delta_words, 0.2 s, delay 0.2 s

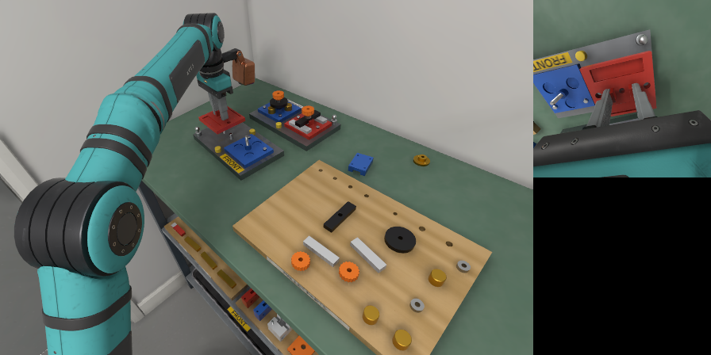R -174 470 795, 0 100 0, -62 0 78, 33. Camera 560, -6 68 73, 100 8 0

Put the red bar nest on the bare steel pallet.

R down 8 tipaway 0 close 10
